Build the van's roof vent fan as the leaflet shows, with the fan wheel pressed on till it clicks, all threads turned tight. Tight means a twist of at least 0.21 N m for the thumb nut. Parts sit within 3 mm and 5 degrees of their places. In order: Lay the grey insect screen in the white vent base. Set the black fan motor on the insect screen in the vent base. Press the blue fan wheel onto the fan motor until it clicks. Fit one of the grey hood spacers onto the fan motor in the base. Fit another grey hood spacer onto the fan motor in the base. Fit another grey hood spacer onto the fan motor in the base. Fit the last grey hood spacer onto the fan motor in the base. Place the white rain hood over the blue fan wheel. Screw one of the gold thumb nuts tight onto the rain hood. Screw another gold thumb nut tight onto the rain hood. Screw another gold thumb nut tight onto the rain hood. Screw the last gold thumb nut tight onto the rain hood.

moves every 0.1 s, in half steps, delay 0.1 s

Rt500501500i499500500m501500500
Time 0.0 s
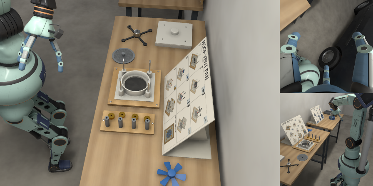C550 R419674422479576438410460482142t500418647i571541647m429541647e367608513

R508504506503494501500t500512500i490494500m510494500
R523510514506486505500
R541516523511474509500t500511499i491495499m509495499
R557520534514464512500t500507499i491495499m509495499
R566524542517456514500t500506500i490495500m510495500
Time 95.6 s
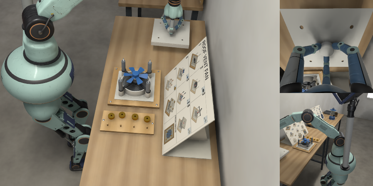C550 R543745561501600501580500440033t500477646i521513646m478513646e468647534

R457440423499498503500
R456438421
R456442421
R456448420
R455460416
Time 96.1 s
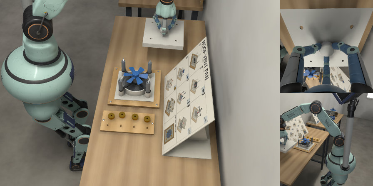C550 R531729540500600501581500441033t500477646i521513646m478514646e455629523

R451478411499498503500
R450492409
R450498409
R450498407500498500500
R447498405
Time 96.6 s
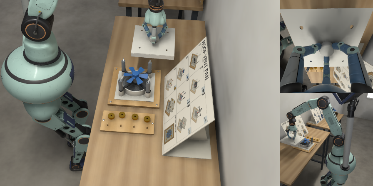C550 R518723516500600501581501442033t500477646i521513646m478514646e442619513

R447498405
R448498407498498501500
R451502411
R455510416
R465520436
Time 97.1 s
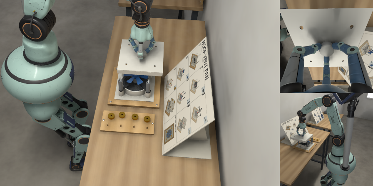C550 R504724490501600501582500443033t500477646i521513646m478514646e433615507

R484532469
R496530495
R500514500
R500502500
hold
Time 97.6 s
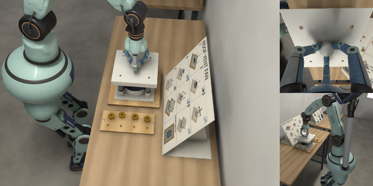C550 R499730482500600501582500443033t500477645i521513646m478514646e434615504

hold
hold
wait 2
R500502500
R498506501499500498500
R498510501497500499500
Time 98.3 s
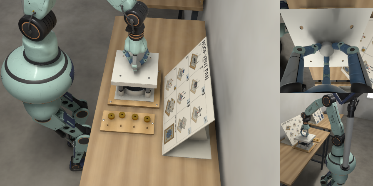C550 R499730481500600500582500443033t500477645i521513646m478514646e434615504

R498510501497500499500
R500510500t500528485i465479473m535478474
R500508500
R500510500
R500510500
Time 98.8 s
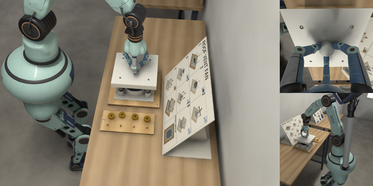C550 R499733481501600499582499443033t500477646i521513646m477513646e435616504

R500510500
R498510501
R499510503
R501510502
R500508500
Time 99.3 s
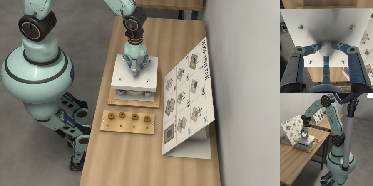C550 R499736482501600499582499443033t500477646i521513646m477513646e437617503

hold
R500498500
hold
hold
R500500500
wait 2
Rt500515494i480488490m520488490
Rt500501500i499500500m501500500
Rt500498500i502501500m498501500
Rt500496500i503502500m497502500
Rt500496500i503502500m497502500
Rt500497500
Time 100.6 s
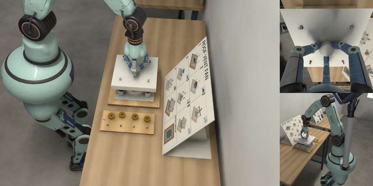C550 R499737482501600499582498443039t500474646i524514646m475515646e437617503

Rt500497500i502501500m499500500
Rt500497500m499500500
R499492498i502500500
R499476496499498498500
R498466488498492494500t500499500
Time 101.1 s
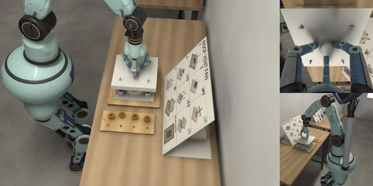C550 R499735481501600499582498443046t500469646i527516646m473516646e437617503

R497468471494484489500
R495478458492478488500
R495490451490474488500
R496496449486472490500
R496498449484472490500
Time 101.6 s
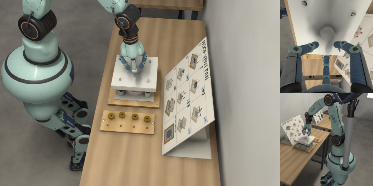C550 R498729471512599494591486460047t500468646i527516646m473516646e430614503

R494500447485472492500
R493502445487472492500
R496506447487472492500
R496510447485472492500
R495518445484470495500
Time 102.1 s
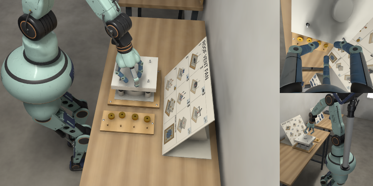C550 R497730457523596486596475489047t500468646i527516646m473516646e428613501

R495526445484470497500
R495534445487472500500
R495540449488472502500
R497540457489476504500
R497534470490484503500
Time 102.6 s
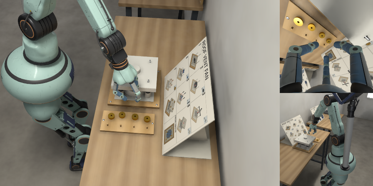C550 R496739442529594481595475518047t500468646i527516646m473516646e433616493

R498522482494490502500
hold
hold
hold
hold
